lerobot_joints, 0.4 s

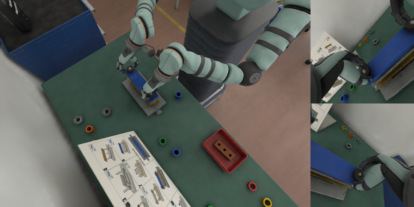R joints 51 14 -38 82 48 -114 99, 560 -59 956, -4 1 -100, 96 -27 -4, 44, tips 13 11 105, 20 68 105, 5 67 105. L joints 43 19 -30 90 46 -101 71, 561 102 955, 0 0 -100, -100 2 0, 31, tips 13 -17 104, 20 -60 106, 5 -61 105. Torso joints 327. Base. Camera 695 349 1560, -19 -31 -93, -79 61 -5
{"right_j1.pos": 51.5, "right_j2.pos": 14.0, "right_j3.pos": -38.0, "right_j4.pos": 82.1, "right_j5.pos": 48.2, "right_j6.pos": -113.6, "right_j7.pos": 98.8, "right_grip.pos": 55, "right_thumb_x.pos": 12.5, "right_thumb_y.pos": 10.7, "right_thumb_z.pos": 104.5, "right_index_x.pos": 20.4, "right_index_y.pos": 68.0, "right_index_z.pos": 105.1, "right_middle_x.pos": 5.4, "right_middle_y.pos": 67.5, "right_middle_z.pos": 105.4, "left_j1.pos": 43.1, "left_j2.pos": 19.1, "left_j3.pos": -30.0, "left_j4.pos": 90.4, "left_j5.pos": 45.7, "left_j6.pos": -101.2, "left_j7.pos": 71.2, "left_grip.pos": 38, "left_thumb_x.pos": 13.0, "left_thumb_y.pos": -16.7, "left_thumb_z.pos": 104.4, "left_index_x.pos": 19.7, "left_index_y.pos": -59.6, "left_index_z.pos": 105.6, "left_middle_x.pos": 5.2, "left_middle_y.pos": -60.5, "left_middle_z.pos": 105.1, "t1.pos": 327.1, "forward.pos": 0.0, "left.pos": 0.0, "turn_left.pos": 0.0}

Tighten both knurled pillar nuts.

{"right_j1.pos": 51.4, "right_j2.pos": 14.0, "right_j3.pos": -38.0, "right_j4.pos": 82.2, "right_j5.pos": 48.2, "right_j6.pos": -113.7, "right_j7.pos": 98.9, "right_grip.pos": 55, "right_thumb_x.pos": 12.2, "right_thumb_y.pos": 10.9, "right_thumb_z.pos": 104.8, "right_index_x.pos": 20.3, "right_index_y.pos": 68.6, "right_index_z.pos": 105.1, "right_middle_x.pos": 5.4, "right_middle_y.pos": 67.5, "right_middle_z.pos": 105.3, "left_j1.pos": 43.1, "left_j2.pos": 19.1, "left_j3.pos": -30.0, "left_j4.pos": 90.5, "left_j5.pos": 45.7, "left_j6.pos": -101.2, "left_j7.pos": 71.3, "left_grip.pos": 12, "left_thumb_x.pos": 14.5, "left_thumb_y.pos": -40.0, "left_thumb_z.pos": 98.2, "left_index_x.pos": 19.0, "left_index_y.pos": -45.7, "left_index_z.pos": 102.1, "left_middle_x.pos": 5.2, "left_middle_y.pos": -48.8, "left_middle_z.pos": 101.7, "t1.pos": 327.1, "forward.pos": -0.1, "left.pos": 0.1, "turn_left.pos": 0.0}
